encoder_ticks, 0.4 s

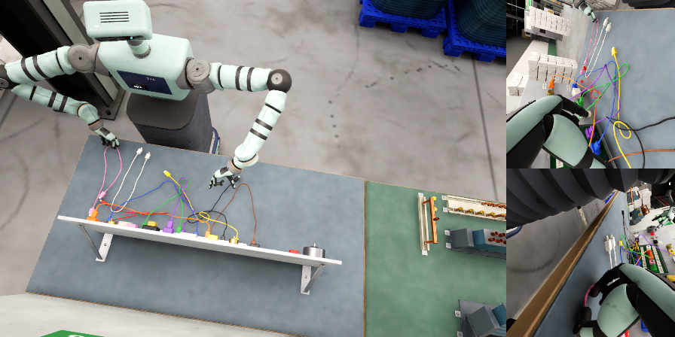R joints 61 82 -119 140 -26 -45 67, 282 -223 -1, 49 -11 -86, 20 98 0, 9, tips 14 25 89, 15 56 90, 6 36 56. L joints 92 110 -108 119 147 -28 -96, 435 369 172, 50 8 -86, -17 99 0, 61, tips 13 10 103, 12 -89 104, 5 -37 62. Torso joints 236. Base. Camera 760 481 1290, -36 0 -93, -15 99 6
2745,2975,690,3641,1750,1533,2813,9,14,25,89,15,56,90,6,36,56,3096,3296,815,3397,3723,1733,958,61,13,10,103,12,-89,104,5,-37,62,236,0,0,2048

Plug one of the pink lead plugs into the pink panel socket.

2745,2975,690,3640,1749,1534,2813,21,13,16,91,14,62,92,6,37,61,3096,3295,815,3396,3723,1733,958,60,12,11,103,12,-89,104,5,-37,62,236,0,0,2048
